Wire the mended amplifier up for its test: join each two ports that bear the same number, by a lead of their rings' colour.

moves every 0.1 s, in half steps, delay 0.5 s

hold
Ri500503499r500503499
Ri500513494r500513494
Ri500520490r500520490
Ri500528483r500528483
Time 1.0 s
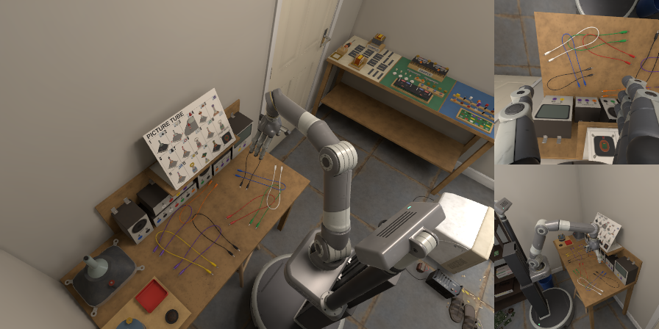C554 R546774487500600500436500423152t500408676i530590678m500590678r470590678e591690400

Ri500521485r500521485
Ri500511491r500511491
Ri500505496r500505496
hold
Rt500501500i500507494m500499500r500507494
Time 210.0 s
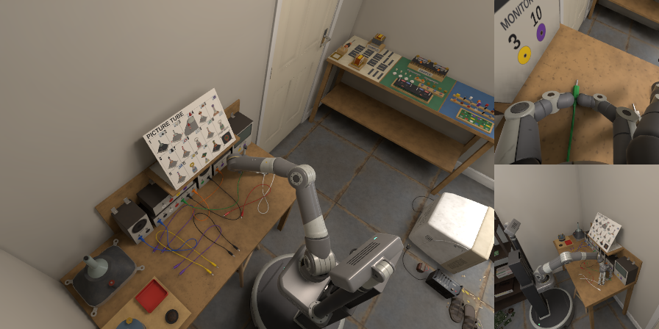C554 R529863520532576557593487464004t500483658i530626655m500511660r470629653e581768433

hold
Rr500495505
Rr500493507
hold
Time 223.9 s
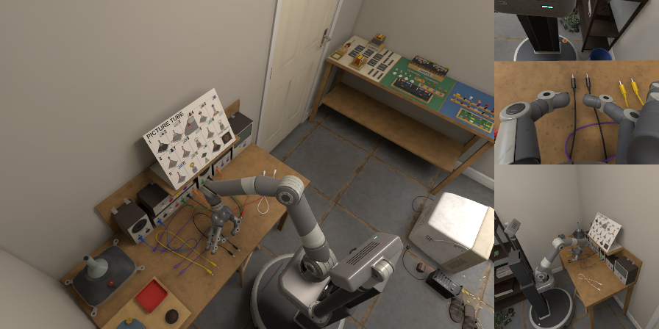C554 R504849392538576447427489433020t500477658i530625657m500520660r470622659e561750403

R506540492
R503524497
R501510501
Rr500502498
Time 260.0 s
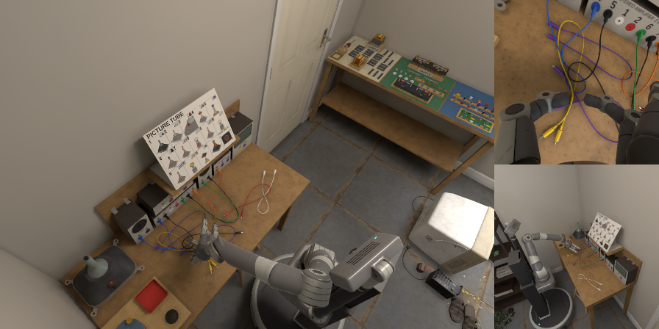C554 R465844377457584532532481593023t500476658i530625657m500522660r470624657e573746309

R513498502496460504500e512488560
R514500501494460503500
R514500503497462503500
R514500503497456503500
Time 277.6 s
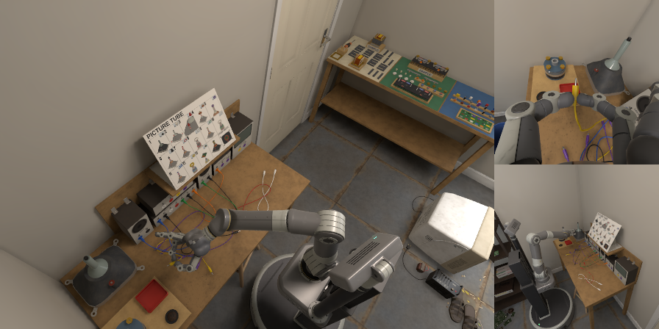C554 R447796345425547454442488581003t500484659i530626656m500510661r470626655e588728355

R479372495485498522500
R478372493486498523500
R478372493486498523500e484502488
R479372495486500523500e481502485
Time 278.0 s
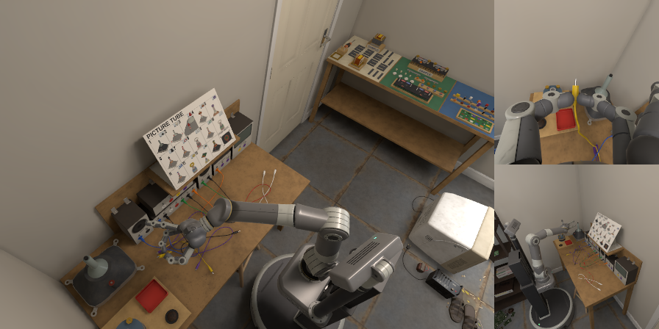C554 R441767343419529449443487581003t500484659i530626656m500510661r470626655e592728357

R480372493486500523500
R480372499485500522500
R483370502485498522500
R487370507486500523500
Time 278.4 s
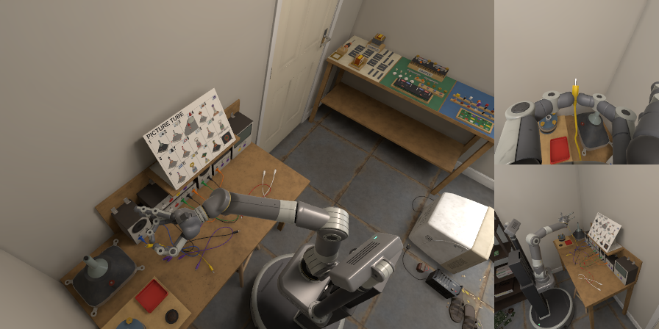C554 R436739341417510445445487582003t500484659i530626656m500510661r470626655e591728357

R498374521488502519500
R510382537491502517500
R531400564492506512500
R547424587495512507500
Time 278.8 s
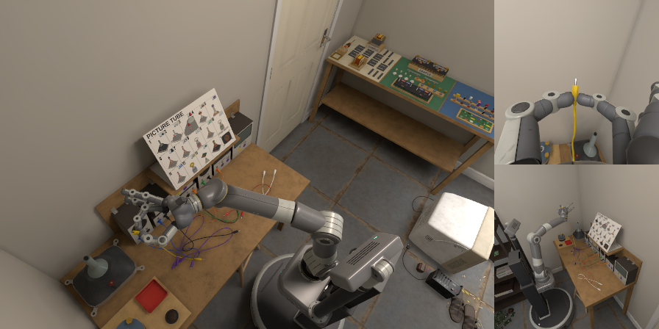C554 R432709340417491445446487583003t500484659i530626656m500510661r470626655e585729354

R561448605498516504500
R565472612499520501500
R566488613499522501500
R567494615500524500500
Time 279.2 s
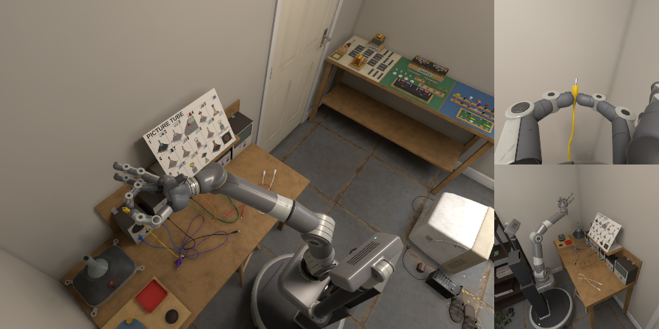C554 R432685344419478446447486584003t500483660i530626656m500510661r470626655e578730353

R566500616500524500500
R566502613500524500500
R566502613501524499500
R567500612500526497500e550500519
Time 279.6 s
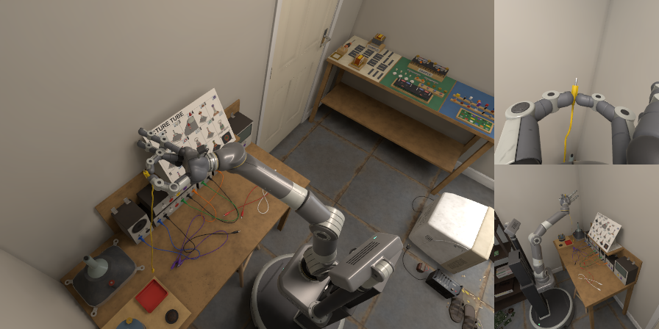C554 R446672369413474457460486590002t500482661i530626656m500508660r470626655e586728358

R565500612499526499500e549502518
R566500613500526500500e539502513
R566502613501528499500e531502507
R566502610500526500500e524502505
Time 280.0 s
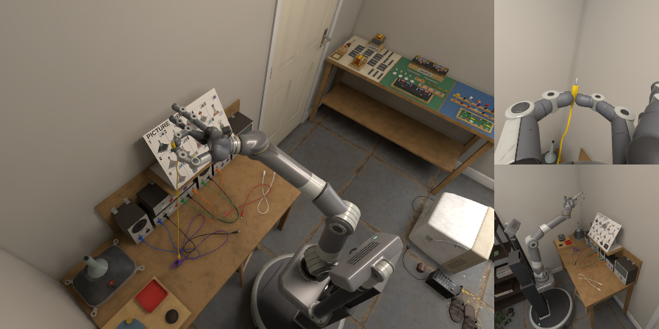C554 R460672395407473474477486596002t500482661i530626656m500508660r470626655e600727363

R567500612500526500500e514502503
R566500613499526499500e506500500
R566500610500526500500
R567500609500526500500
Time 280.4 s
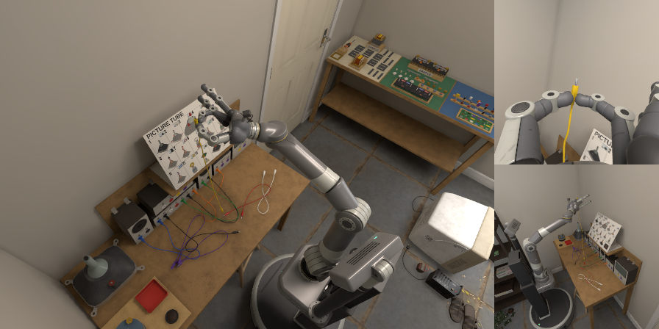C554 R475673421404474493496486599002t500482661i530626656m500508660r470626655e610727366

R567502612500526500500
R567502612500526500500
R561502602500524500500
R555500593499520501500
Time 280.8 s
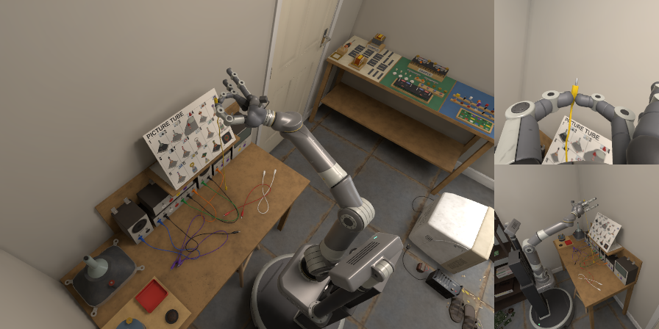C554 R489673447404474511515486598002t500482661i530626656m500508660r470626655e613727367

R553498587499520501500e401514520
R550500584501518501500e415518532
R549500580501516501500
R553502584500516503500
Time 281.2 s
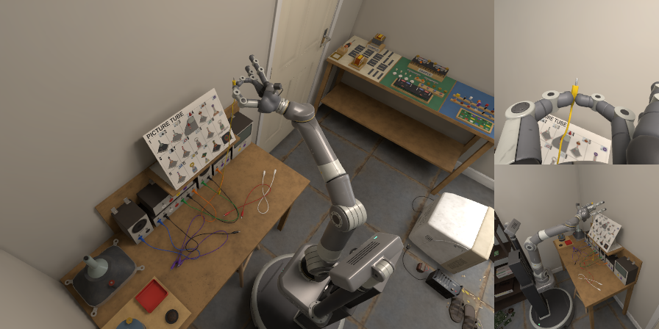C554 R503673469407474527531486594002t500482661i530626656m500508660r470626655e606727366

R553502587500516503500
R556500590501518501500
R558500593500518500500
R557500589499516501500e489534580
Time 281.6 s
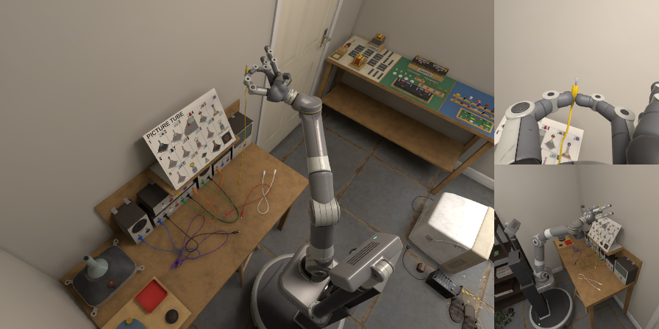C554 R515673488412475540544486589002t500482661i530626656m500508660r470626655e586729370

R551502576500514503500
R537502558501510501500
R527498538501506501500
R516498523501504501500
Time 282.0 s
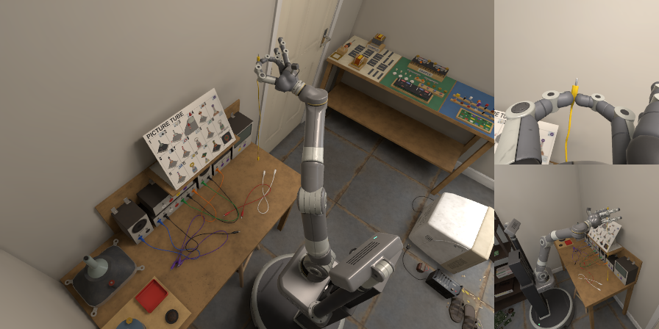C554 R528674511418475552556486582002t500482661i530626656m500508660r470626655e578735385

R505498509
hold
hold
hold
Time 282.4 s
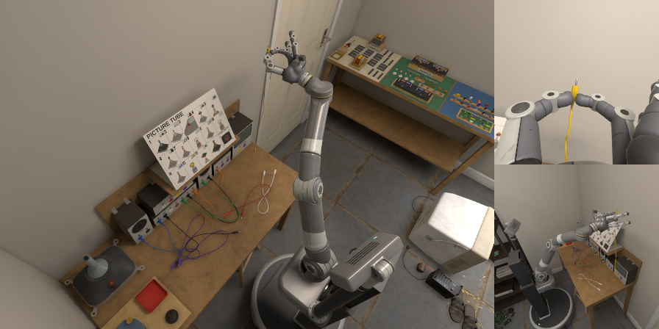C554 R538674526423475558563486577002t500482661i530626656m500508660r470626655e578741401

hold
hold
hold
R499498499
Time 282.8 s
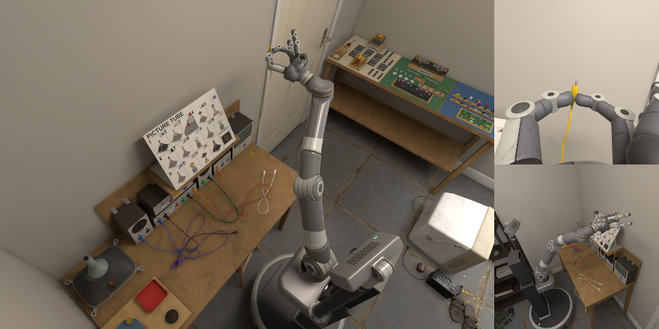C554 R539674529424474559564486576002t500482661i530626656m500508660r470626655e579743404

hold
hold
R500500500
hold
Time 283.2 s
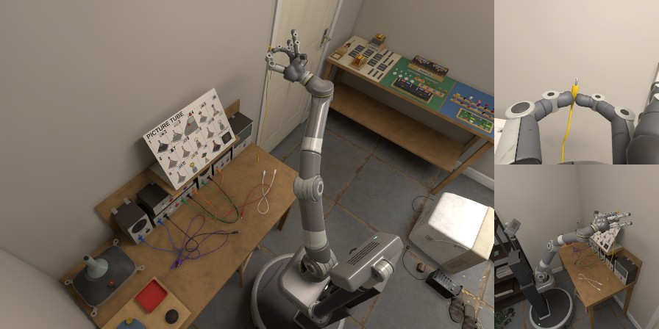C554 R539674528424474559564486576002t500482661i530626656m500508660r470626655e579743404

hold
hold
hold
hold
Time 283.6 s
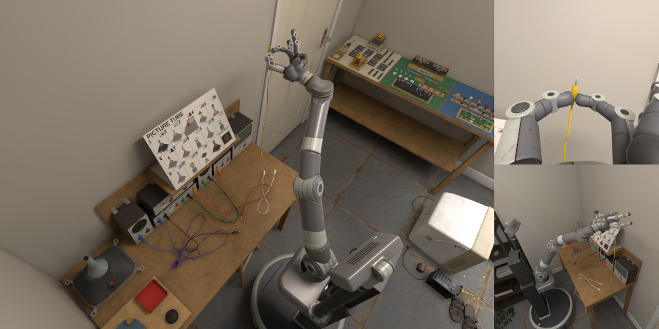C554 R539674528424474559564486576002t500482661i530626656m500508660r470626655e579743404

R500500500
hold
hold
hold
